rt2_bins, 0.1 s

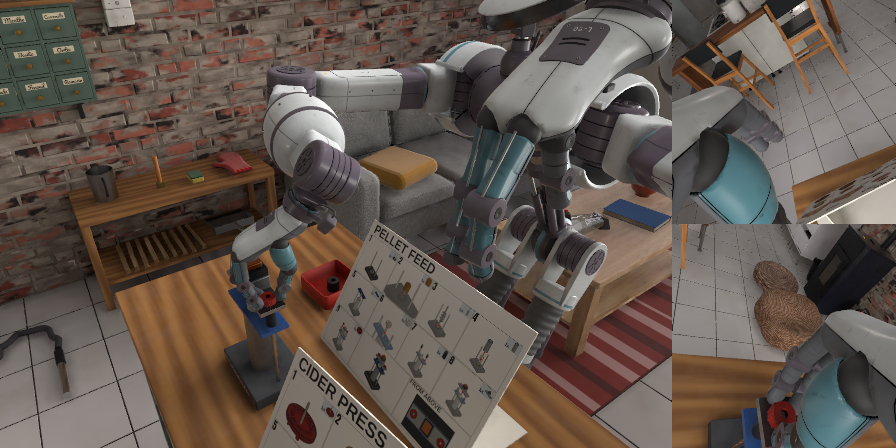R 779 105 249, 1 1 -100, 88 -47 0, 17, tips 14 34 153, 34 70 155, 8 72 154. L 678 523 577, 0 0 -100, -98 -19 0, 119, tips 21 14 152, 30 -130 154, 6 -130 154. Base. Camera 989 773 793, -40 -76 -51, -87 48 -3

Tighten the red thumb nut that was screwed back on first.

0 128 128 128 128 128 128 219 128 128 128 128 128 128 128 128 128 128 128 128 128 128 128 0 128 128 128 128 128 128 128 128 128 128 128 128
